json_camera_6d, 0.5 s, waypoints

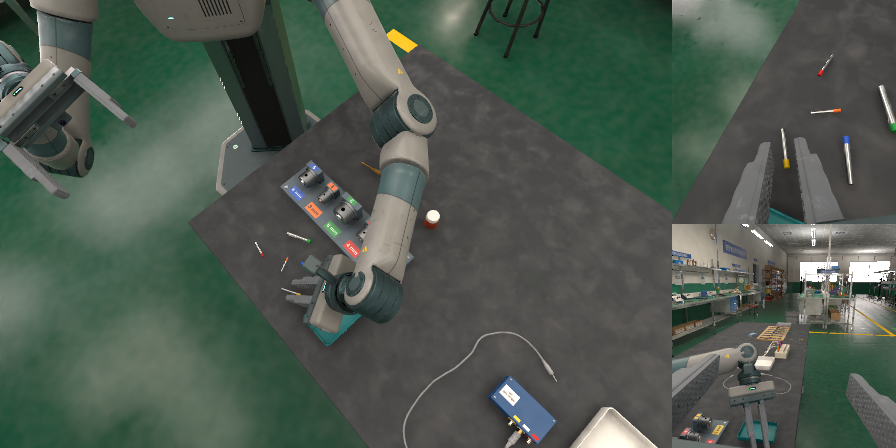R -355 -102 547, 77 59 -25, -63 77 -13, 128. L -83 140 783, -54 13 83, 33 -88 35, 22. Camera 793, -8 -40 -91
{"right": {"position": [-0.355, -0.102, 0.547], "rotation": [-0.114, -0.255, -0.960, -0.628, 0.767, -0.129], "gripper": 0.128}, "left": {"position": [-0.083, 0.140, 0.783], "rotation": [-0.775, -0.463, -0.430, 0.327, -0.876, 0.354], "gripper": 0.022}}

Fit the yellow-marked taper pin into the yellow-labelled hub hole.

{"right": {"position": [-0.355, -0.103, 0.547], "rotation": [-0.115, -0.256, -0.960, -0.628, 0.767, -0.129], "gripper": 0.128}, "left": {"position": [-0.082, 0.144, 0.794], "rotation": [-0.772, -0.469, -0.430, 0.336, -0.874, 0.351], "gripper": 0.022}}
